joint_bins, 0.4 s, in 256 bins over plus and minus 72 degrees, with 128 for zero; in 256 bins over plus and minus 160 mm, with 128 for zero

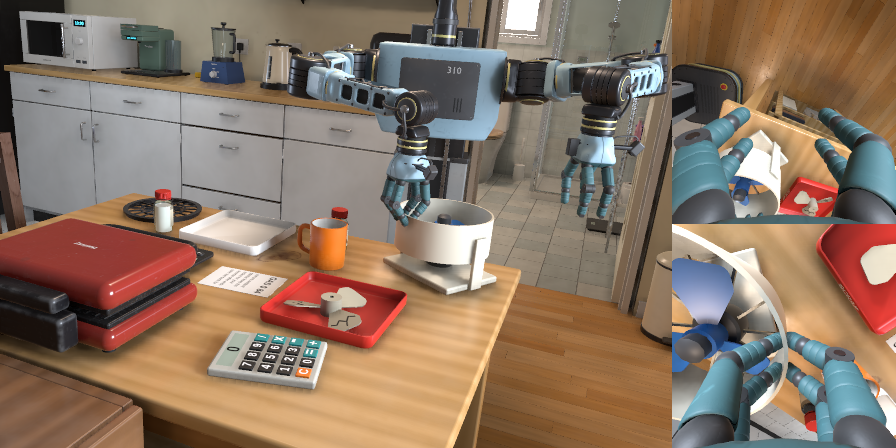R joints 89 16 -95 77 90 -85 117, 513 -31 134, -1 -1 -100, 57 -82 1, 0, tips 18 -5 129, 19 7 131, -19 4 130, -19 -8 131. L joints 107 54 -108 87 100 -87 -137, 524 306 204, 0 -1 -100, 98 19 0, 67, tips 18 42 131, 19 -41 131, -19 -42 131, -19 42 131. Torso joints 654. Base. Camera 1736 30 498, -94 -15 -30, -18 98 6

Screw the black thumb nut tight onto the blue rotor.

127 119 130 113 128 127 98 0 128 128 128 128 128 128 128 128 128 128 128 128 128 128 128 128 128 128 128 155 128 128 128 128 128 128 128 128 128 128 128 128 128 128 128 128
